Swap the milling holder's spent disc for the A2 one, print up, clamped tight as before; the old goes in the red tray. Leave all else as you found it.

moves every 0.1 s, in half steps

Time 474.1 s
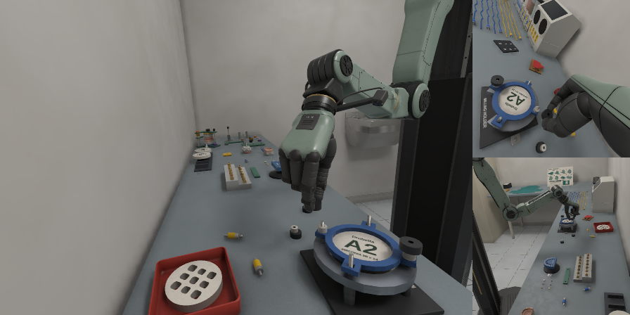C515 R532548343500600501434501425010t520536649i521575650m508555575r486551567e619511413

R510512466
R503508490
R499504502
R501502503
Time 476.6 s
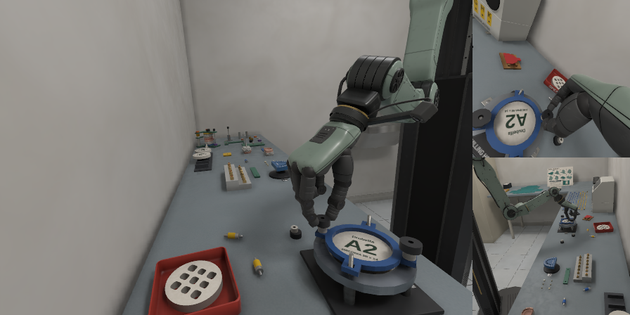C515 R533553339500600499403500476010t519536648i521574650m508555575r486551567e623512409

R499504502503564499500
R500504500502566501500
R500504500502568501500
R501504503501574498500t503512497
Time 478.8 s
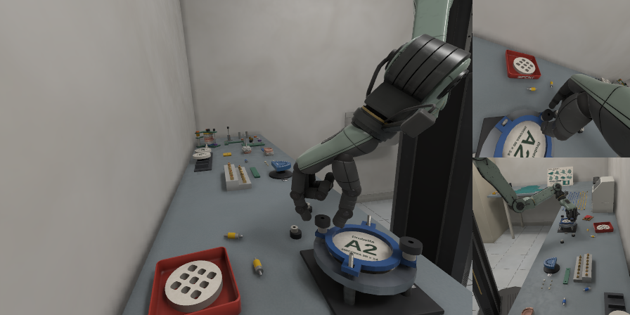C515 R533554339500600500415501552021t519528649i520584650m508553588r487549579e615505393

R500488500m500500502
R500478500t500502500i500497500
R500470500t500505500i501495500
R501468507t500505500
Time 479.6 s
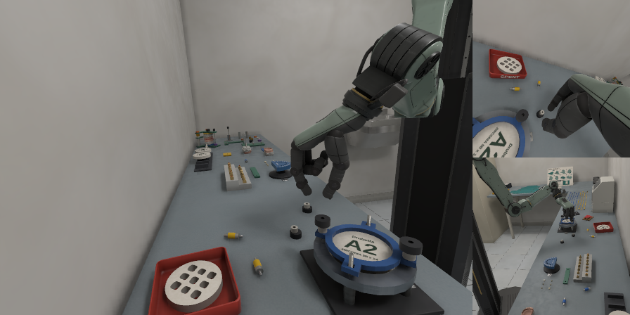C515 R536546355500600499416501555010t520535648i521575650m508553589r487549579e620509402

R517502604502508501500t500506499i500495499m500500497r500500497
R517504604503508499500t500500501i500502500m500500501r500500501
R518512602501510498500t500498501r500500501
R517524597500510500500m500500502
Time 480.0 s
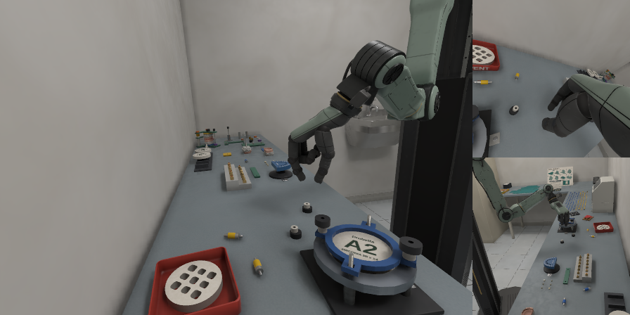C515 R540548378500600499420501560010t520535649i521576650m508553589r487548579e629514416

R515550580502508501500m500500501
R510574559503506499500
R506580533503506499500
R502568513
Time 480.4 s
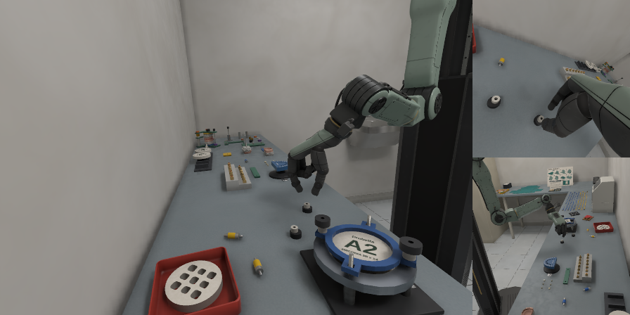C515 R542564389501600500423501564011t520535649i521577650m508553590r487548579e637515423

R501542503
R502518501
hold
R500500500
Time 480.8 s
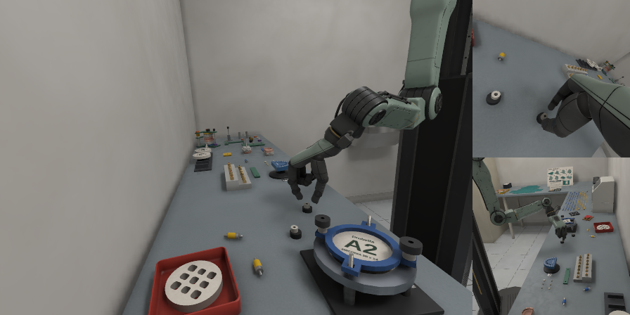C515 R542568389500600500423500564011t520535649i521577650m508553590r487548579e638515424

hold
hold
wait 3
R499508502
R499516502
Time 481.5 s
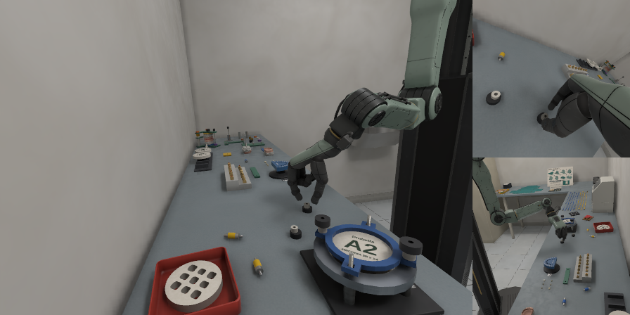C515 R542569390501600500423500564011t520535649i521577650m508553590r487548579e638515424

R500520500
R500522500
R500514500
hold
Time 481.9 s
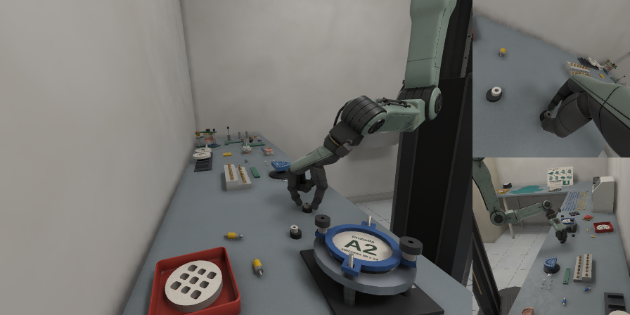C515 R542572390501600500423500564011t520535649i521577650m508553590r487548579e638515424

hold
Rt500505500i500498501
Rt500506500i500496501
Rt500506500i500495500
Rt500506500i501493500
Rt500505500i501493500
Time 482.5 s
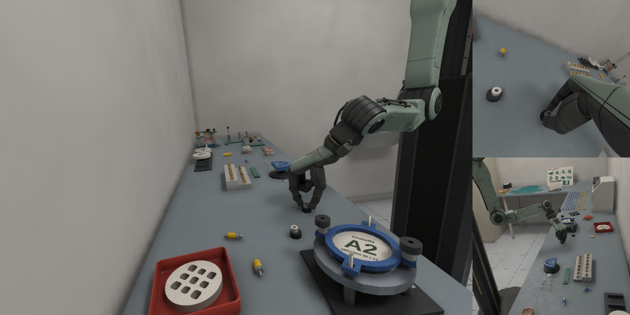C515 R542572390501600500423500564003t520540649i521573651m508553590r487548579e638515424

Rt500502499i500497499
Rt501506497i501494497m500500498r500500499
Rt501510496i502491496m500499496r500500496
Rt501511497i502490497
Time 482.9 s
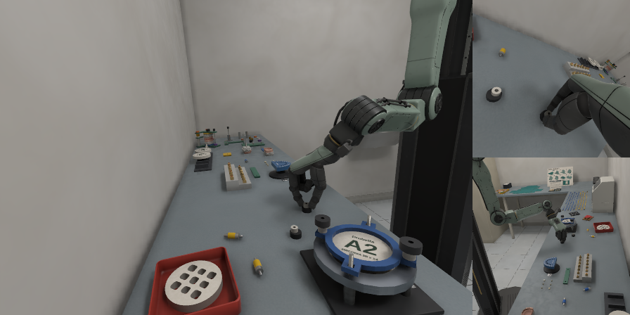C515 R542572390501600500423500564001t520542648i522572650m508553588r487548578e638515424

Rm500500496r500500496
Ri501490497m500500496r500500497
Rm500500496r500500497
Rt500509497m500500496r500501497
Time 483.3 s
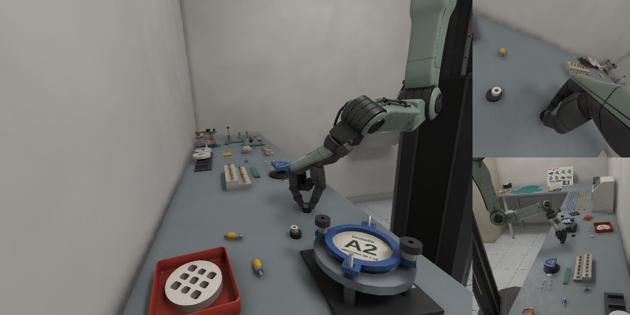C515 R542572390501600500423500564000t520542649i522572650m508552583r487548573e638515424

hold
R500494500m500500496r500501497
R500480500
R501458498m500500497r500501497
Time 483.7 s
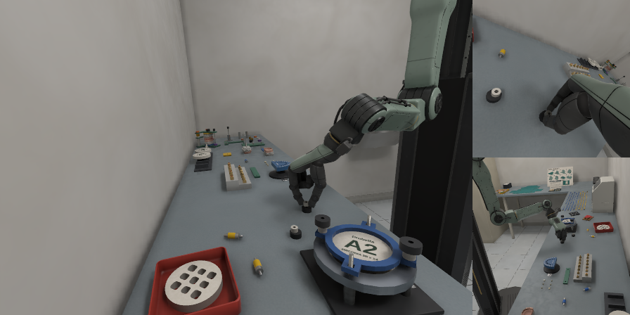C515 R542570390501600500423500564001t520542648i521571650m508552579r487549570e638515424

R501434494m500501497
R505420480
R512416459m500501498r500502499
R519430435500500500500
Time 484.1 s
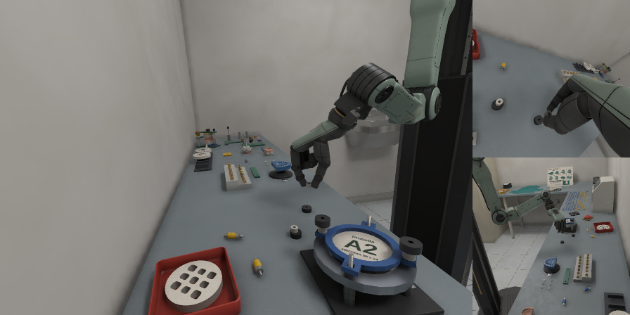C515 R544554385500600500423500564001t520542648i521571650m508554576r486551568e635515421

R524456413
R528478398
R528492394
R528500394
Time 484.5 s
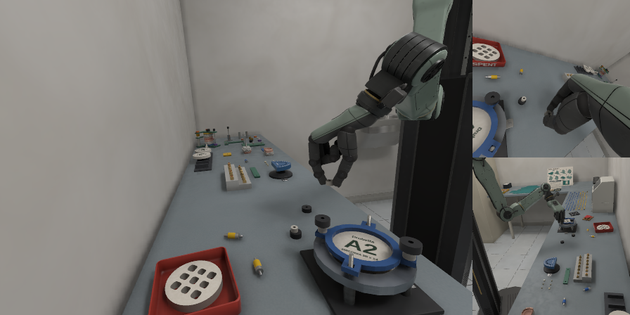C515 R549547364499600500423499564001t520542648i521571650m508554575r486552567e629513411

R529502395
R528506406
R523514423
R515516449498500499500
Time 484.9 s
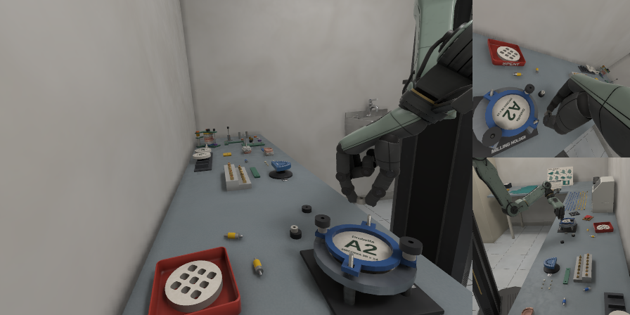C515 R555549343500600501423499564001t520542648i521571650m508554575r486552567e626510399

R505512480
R499508497
hold
hold
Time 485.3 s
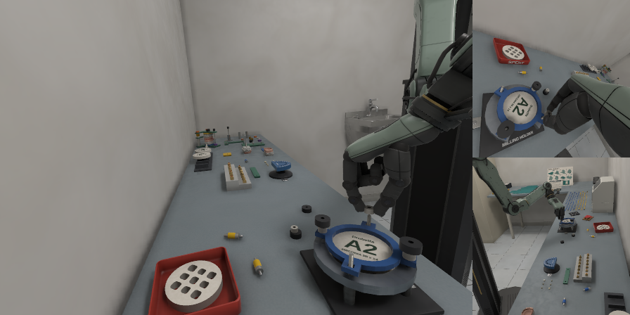C515 R556551341500600500423500564001t520542648i521571650m508554575r486552567e625509397

hold
hold
R502502501
R503504499
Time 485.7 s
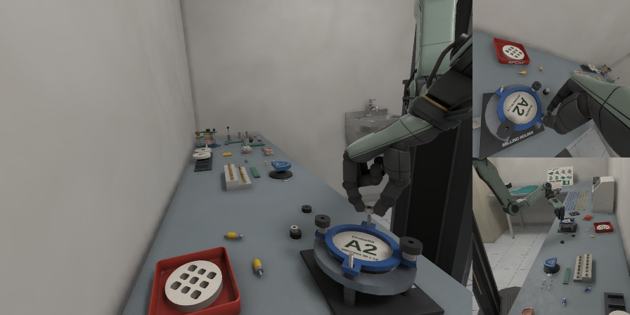C515 R556551341500600500423500564001t520542648i521571650m508554575r486552567e625509397

R503506499
R500508500
R500510500
R500510500
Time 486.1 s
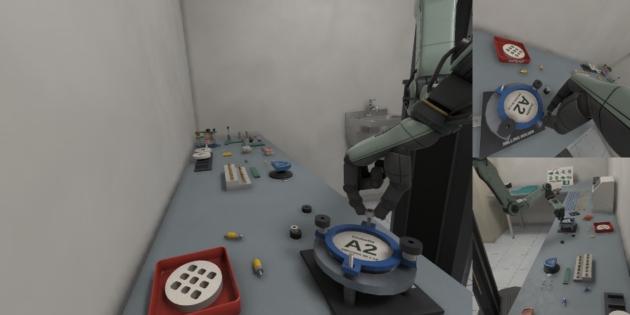C515 R556553341500600500423500564001t520542648i521571650m508554575r486552567e626509398

R500510500
R500510500
R500510500
R500510500
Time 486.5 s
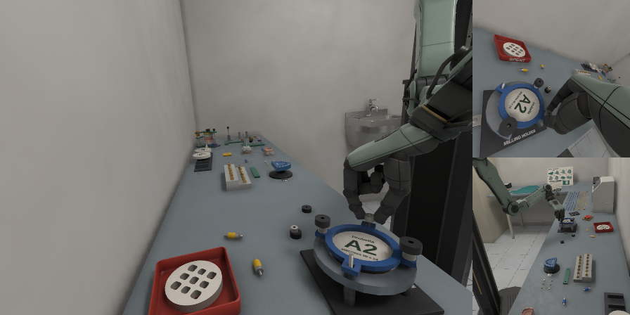C515 R556555340500600500423500564001t520542648i521571650m508554575r486552567e626509398

R500510500t501509498
R500510500
R500506500
hold
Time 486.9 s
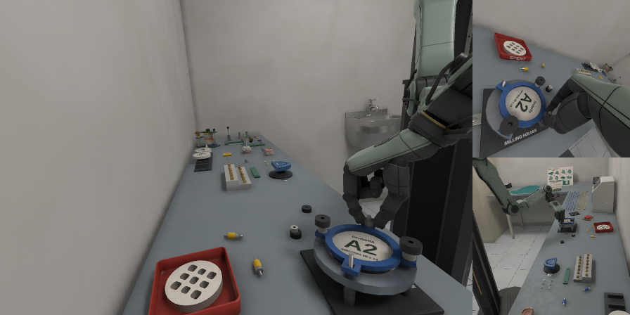C515 R556557340500600500423500564001t520542649i521571650m508554575r486552567e626509398

hold
Rt501505499i501495499
Rt500499500i500499500
Ri500501500
Rt500499500
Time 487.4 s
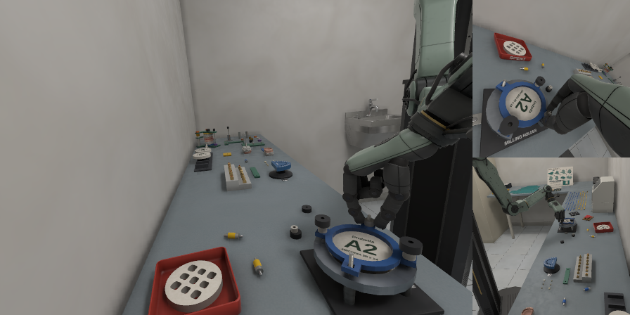C515 R556557340500600500423500564004t520540649i521573651m508554575r486552567e626509398

Ri500501500
Rt500499500i500501500
Rt500495500i499505500m500500501r500500501
Rt500493499i499507499m500500502r500498505
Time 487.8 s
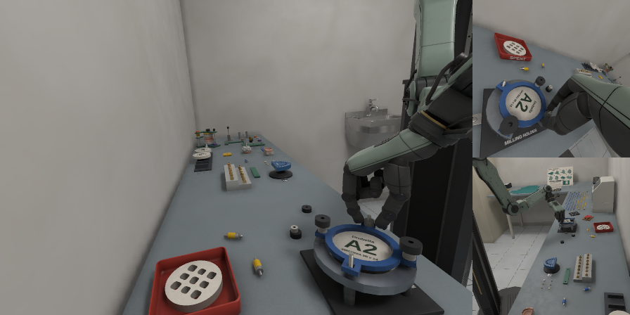C515 R556557340500600500423500564008t520538649i521576650m508554576r486552568e626509398

Rt500495500i499504500m500499508r500499506
Rm500497508r500499506
Ri500499500m500499509r500499506
Rm500500506r500498505
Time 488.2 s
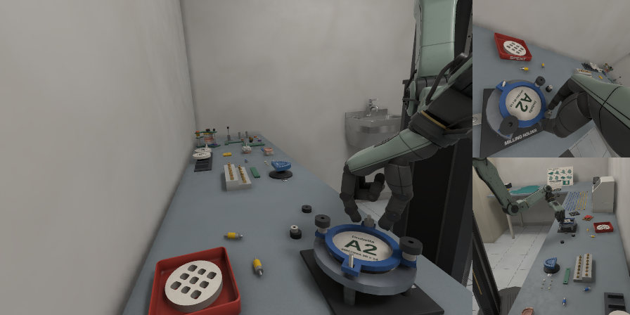C515 R556557340500600500423500564012t520534649i521579650m508551585r487550576e626509398

Rm500502504r500498504
Rm500500503
Rm500500502r500500502
R500494500t500497500i500503500r500500501
R500482500t500495500i499505500
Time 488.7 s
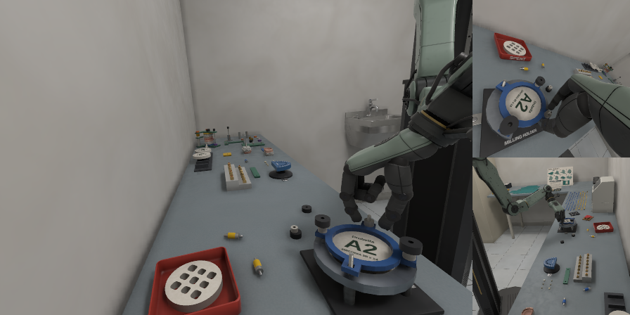C515 R556557340500600500423500564013t520533649i521579650m508552589r487548580e626509398

R500472500
R500468500
R495470518500492500500
R486476549500478500500
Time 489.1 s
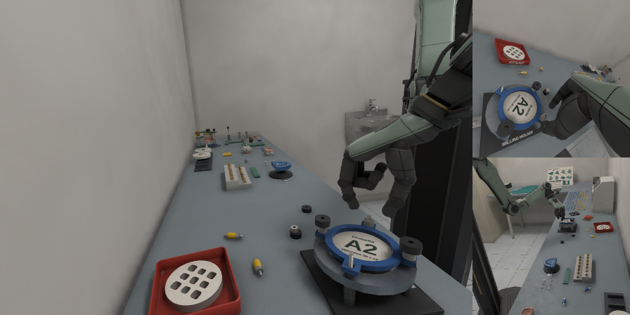C515 R556550342500600500422500562019t520529649i520583650m508552589r487548580e626510399

R479486578500462500500
R476494592500448500500
R475498589500442500500
R479500578499446502500
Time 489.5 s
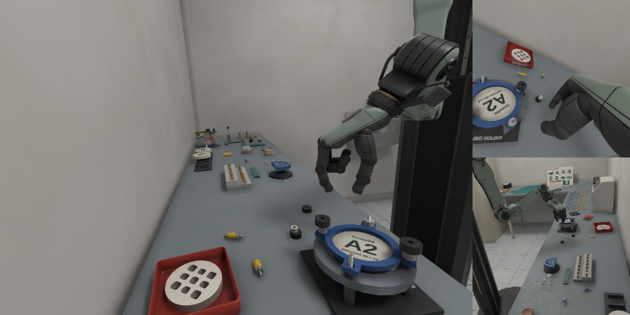C515 R551548360501600500405501530019t520529649i520583650m508552589r487548580e634515418

R482502568501448503500
R482502564501450503500
R483508559499454502500
R484514557500456500500
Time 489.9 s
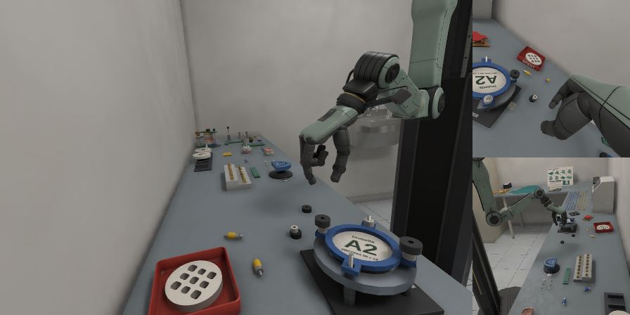C515 R547549375501600499400500492020t520529649i520583650m508552589r487548580e644515429

R485516556502456501500
R487526548501456503500
R489546540500458500500
R489558535500458500500
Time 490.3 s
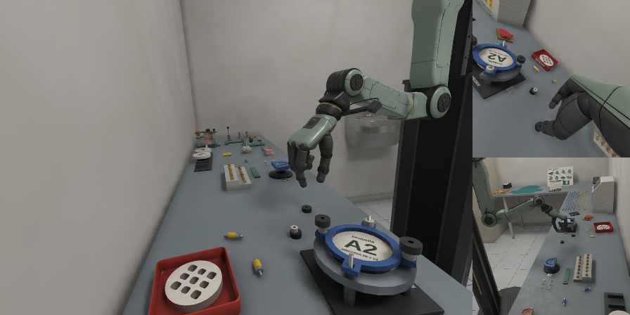C515 R544556386501600500409501459020t520529649i520583650m508552589r487548580e649515430

R491562527501462503500
R496564516501468503500
R499550506500478500500
R499526502
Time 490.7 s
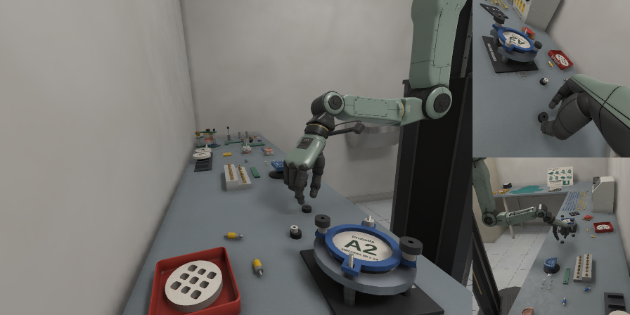C515 R542569390500600500422500438020t520529649i520583650m508552589r487548580e647515428

R500510500
hold
hold
hold
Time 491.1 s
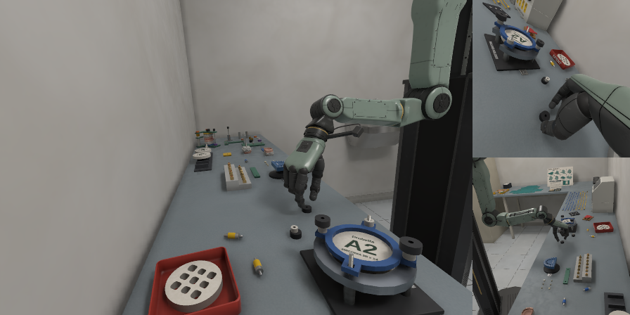C515 R542570390500600500422500438020t520529649i520583650m508552589r487548580e647515428

hold
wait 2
R497508501
R497516501
R497522501
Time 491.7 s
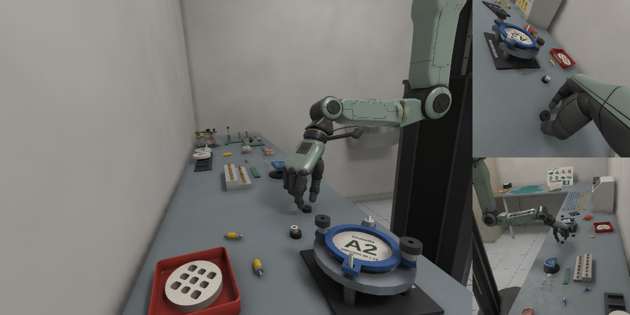C515 R542572390500600500422500438020t520529649i520583650m508552589r487548580e647515428

R498522499
R500514500
hold
hold
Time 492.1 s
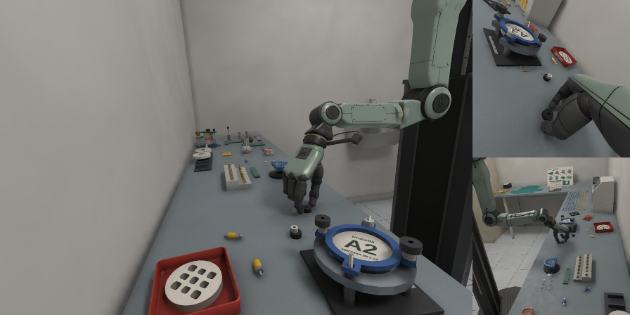C515 R542575390500600500422500438019t520529649i520583650m508552589r487548580e647515428

Rt500504500i500498500
Rt500507500i501495500
hold
Rt500506500i501495500
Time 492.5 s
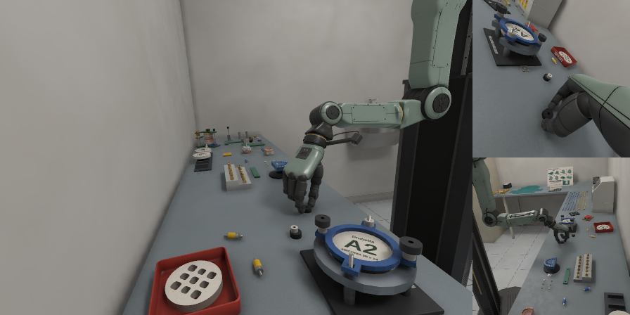C515 R542575390500600500422500438012t520535649i521579650m508552589r487548580e647515428

Rt500505500i500495500
Rt500505500i500495500
Rt500503499i500497499
Rt500507498i501493498m500500498r500500498
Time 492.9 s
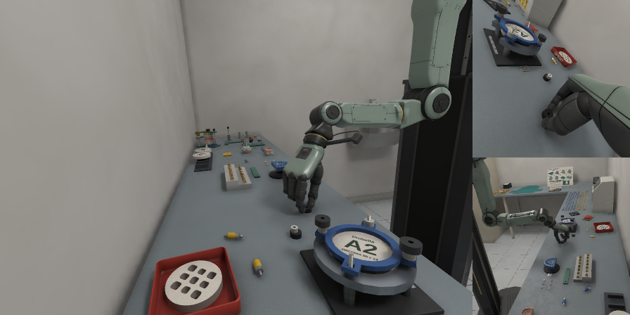C515 R542574390500600500422500438009t520536649i521578650m508552589r487548580e647515428

Rt501512496i502489497m500499496r500500496
hold
Rt501512497i502488497m500500496r500500496
Rm500500496r500500497
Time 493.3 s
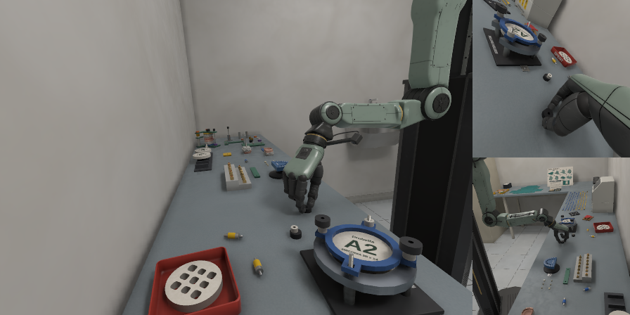C515 R542575390500600500422500438007t520538649i521577650m508552585r487548575e647515428

Rm500500496r500500497
Rm500500496r500501497
hold
R500498500m500500496r500501497
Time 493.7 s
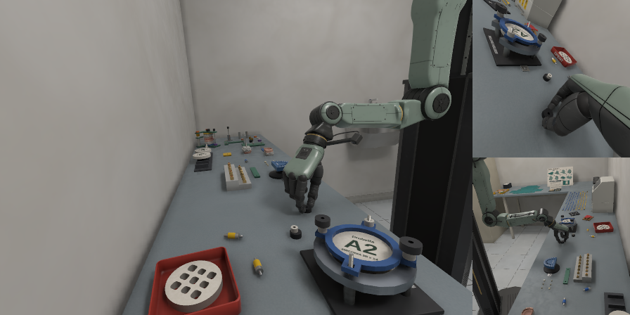C515 R542575390500600500422500438008t520538649i521577650m508552580r487549571e647515428

R500488500
R501470498m500501497r500501497
R500444496
R501422489
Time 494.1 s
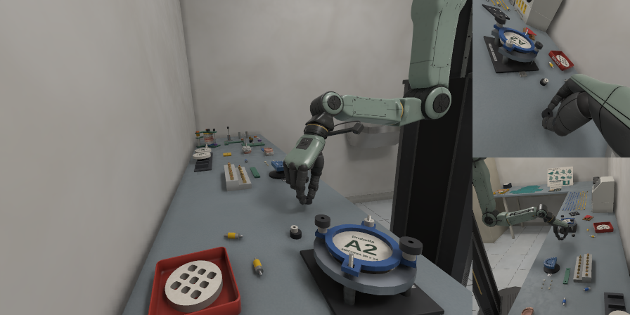C515 R542565389500600500422500438008t520538649i521577650m508553577r487550568e647515428

R506410473m500501499r500501499
R514412455
R520434428
R525460406
